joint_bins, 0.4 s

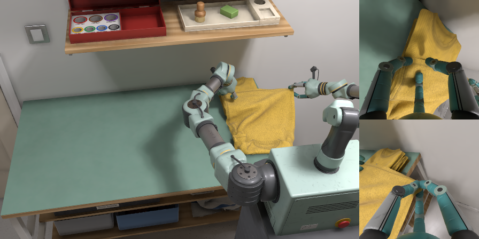R joints 90 41 -123 65 9 20 -143, 739 -247 851, 68 56 -47, 12 -72 -69, 0, tips 0 -4 148, 5 4 148, -10 7 148. L joints 83 18 -83 59 -123 69 -8, 736 73 864, 45 -27 -85, 72 -45 53, 34, tips 0 24 147, 22 -12 147, -23 -13 146. Torso joints 284. Base. Camera -551 503 1993, 70 -11 -70, -14 -99 1

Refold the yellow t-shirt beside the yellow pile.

128 127 128 129 128 126 129 70 128 128 128 128 128 128 128 128 128 127 130 128 132 127 128 131 33 128 124 128 125 130 128 130 129 128 128 128 128 128
